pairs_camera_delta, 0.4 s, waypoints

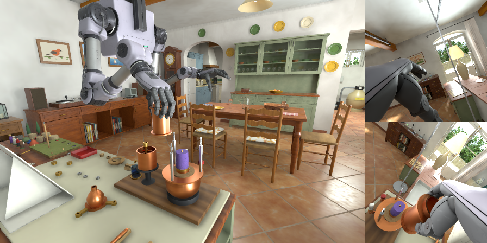R -73 -28 583, 2 97 23, 84 11 -54, 50, tips 15 16 124, 24 81 125, 5 81 125, -13 73 122, -34 74 109. L 209 -226 1044, 44 82 -37, -70 57 43, 96, tips 15 12 123, 26 -105 124, 5 -106 125, -16 -106 122, -40 -102 103. Base. Camera 467, -1 -97 -25

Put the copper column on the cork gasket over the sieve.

R: position x=+69 y=+20 z=+26 rotation rx=+0.1 ry=-1.6 rz=-0.3 grip=-15 thumb thumb_x=+4 thumb_y=+34 thumb_z=-9 index index_x=-2 index_y=-21 index_z=-3 middle middle_x=+0 middle_y=-15 middle_z=-4 ring ring_x=+0 ring_y=+0 ring_z=+0 little little_x=+0 little_y=+0 little_z=+0 | L: position x=+0 y=+0 z=+0 rotation rx=-0.1 ry=+0.1 rz=+0.1 | base forward=+0 left=+0 turn_left=+0.0
